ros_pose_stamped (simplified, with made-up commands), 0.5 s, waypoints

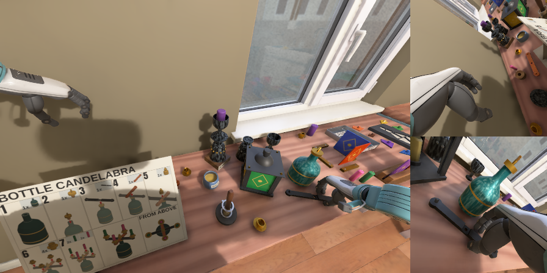R 467 -440 16, 4 -1 -100, 98 -18 5, 30, tips 15 24 125, 21 69 126, 4 70 125. L 541 376 314, 23 23 -95, -70 71 0, 50, tips 15 -14 125, 21 -79 125, 4 -80 125. Base. Head 0 39. Camera 215 0 513, 77 0 -63, 0 -100 0
right_pose: {position: {x: 0.4669, y: -0.4405, z: 0.0163}, orientation: {x: 0.768, y: 0.641, z: 0.013, w: 0.019}}
right_gripper: {position: 0.0302}
right_thumb: {thumb_x: 0.0150, thumb_y: 0.0243, thumb_z: 0.1246}
right_index: {index_x: 0.0214, index_y: 0.0694, index_z: 0.1256}
right_middle: {middle_x: 0.0042, middle_y: 0.0698, middle_z: 0.1254}
left_pose: {position: {x: 0.5407, y: 0.3758, z: 0.3137}, orientation: {x: -0.374, y: 0.913, z: 0.062, w: 0.153}}
left_gripper: {position: 0.0503}
left_thumb: {thumb_x: 0.0152, thumb_y: -0.0140, thumb_z: 0.1247}
left_index: {index_x: 0.0211, index_y: -0.0792, index_z: 0.1251}
left_middle: {middle_x: 0.0042, middle_y: -0.0796, middle_z: 0.1248}
base: {forward: 0.0000, left: 0.0000, turn_left: 0.000}
head: {pan: 0.001, tilt: 0.687}

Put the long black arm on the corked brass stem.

right_pose: {position: {x: 0.4667, y: -0.4400, z: 0.0111}, orientation: {x: 0.768, y: 0.640, z: 0.012, w: 0.019}}
right_gripper: {position: 0.0296}
right_thumb: {thumb_x: 0.0153, thumb_y: 0.0248, thumb_z: 0.1247}
right_index: {index_x: 0.0214, index_y: 0.0686, index_z: 0.1256}
left_pose: {position: {x: 0.5402, y: 0.3753, z: 0.3141}, orientation: {x: -0.374, y: 0.913, z: 0.061, w: 0.152}}
left_thumb: {thumb_x: 0.0154, thumb_y: -0.0140, thumb_z: 0.1248}
left_index: {index_x: 0.0210, index_y: -0.0794, index_z: 0.1252}
left_middle: {middle_x: 0.0042, middle_y: -0.0797, middle_z: 0.1248}
base: {forward: 0.0000, left: 0.0001, turn_left: 0.000}
